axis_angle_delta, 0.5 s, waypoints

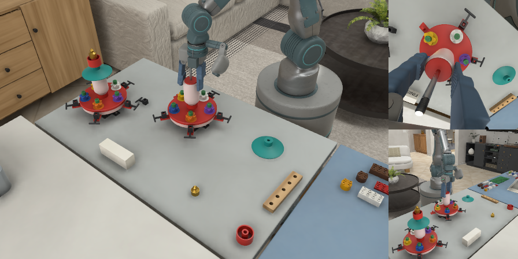R 425 -199 915, -1 -1 -100, -27 96 -1, 54. Base. Camera 1216 465 1640, -56 -49 -67, -64 77 -3

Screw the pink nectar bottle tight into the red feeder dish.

position: 2.8 -0.8 0.0; rotation: 0.00 -0.01 -1.00 64.8; gripper: 4.5
base: 0.0 0.0 0.0
